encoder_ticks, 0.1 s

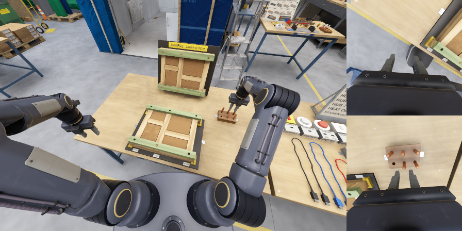R joints 14 52 -13 56 -9 65 -3, 590 -420 135, 0 0 -100, -26 -97 0, 25. L joints -6 8 -40 108 -14 55 -14, 342 422 232, 0 0 -100, 20 -98 0, 51. Torso joints 587. Base. Head 0 53. Camera 48 0 773, 61 0 -80, 0 -100 0
2210,2639,1906,2690,1940,2789,2015,25,1978,2144,1596,3278,1891,2675,1886,51,587,0,0,2048,2048,2647

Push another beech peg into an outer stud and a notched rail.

2213,2650,1905,2695,1940,2769,2015,25,1978,2144,1596,3278,1891,2676,1886,51,587,0,0,2048,2048,2647
